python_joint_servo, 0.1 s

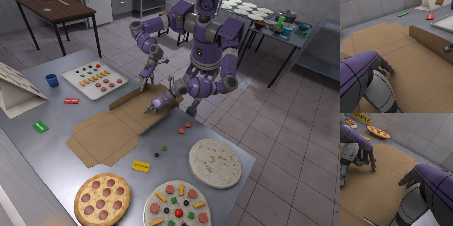R joints 98 40 -85 115 28 -67 83, 551 -42 57, 18 19 -97, 98 7 20, 73, tips 14 -14 122, 15 105 124, 6 44 74, -10 40 66. L joints 81 34 -55 84 58 -55 35, 620 78 13, -8 -37 -92, -98 20 1, 72, tips 15 13 122, 15 -105 124, 6 -43 74, -10 -40 66. Torso joints 407. Base. Camera 1192 542 759, -59 -36 -72, -62 77 12
right.servo_j([1.715, 0.696, -1.484, 2.006, 0.484, -1.173, 1.445])
right.gripper.move(0.073)
right.move_thumb(0.014, -0.014, 0.122)
right.move_index(0.015, 0.105, 0.124)
right.move_middle(0.006, 0.044, 0.074)
right.move_ring(-0.010, 0.040, 0.066)
left.servo_j([1.413, 0.585, -0.964, 1.462, 1.014, -0.962, 0.613])
left.gripper.move(0.072)
left.move_thumb(0.015, 0.013, 0.122)
left.move_index(0.015, -0.105, 0.124)
left.move_middle(0.006, -0.043, 0.074)
left.move_ring(-0.010, -0.040, 0.066)
torso.move(0.407)
base.move(0.000, 0.000, 0.000)

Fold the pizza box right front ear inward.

right.servo_j([1.734, 0.651, -1.466, 1.888, 0.531, -1.122, 1.384])
right.gripper.move(0.072)
right.move_thumb(0.014, -0.012, 0.123)
left.servo_j([1.405, 0.576, -0.975, 1.437, 1.020, -0.964, 0.600])
left.gripper.move(0.057)
left.move_thumb(0.011, 0.007, 0.123)
left.move_index(0.014, -0.091, 0.127)
left.move_ring(-0.010, -0.040, 0.065)
